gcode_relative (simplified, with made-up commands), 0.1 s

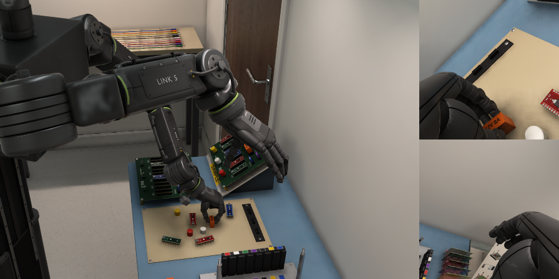R 560 -101 502, 0 0 -100, 100 0 0, 81, tips 13 -10 103, 18 89 104, 3 90 105, -11 90 102, -24 88 86. L 408 270 23, 0 -1 -100, -92 -39 0, 9, tips 13 -28 105, 20 -50 106, 5 -50 106, -8 -34 55, -18 -33 50. Base. Camera 640 -829 1020, -19 82 -54, 97 24 3

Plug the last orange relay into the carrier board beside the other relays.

T2 G91 G1 X0.2 Y0.2 Z2.8 A0.0 B0.0 C0.0 S0.0
